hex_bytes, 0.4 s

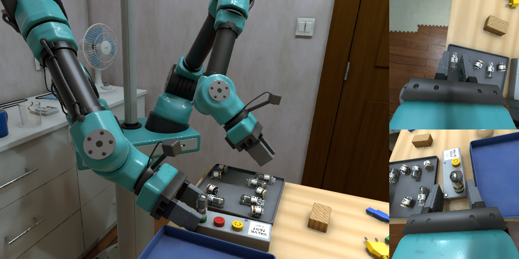R 19 330 474, 87 41 -28, -30 0 -95, 49. L 181 294 657, 67 71 -24, -34 0 -94, 22. Camera 1253, 1 34 94, 100 -4 0

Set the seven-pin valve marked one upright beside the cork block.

80080080080080080094F72D8538CD800800800C30
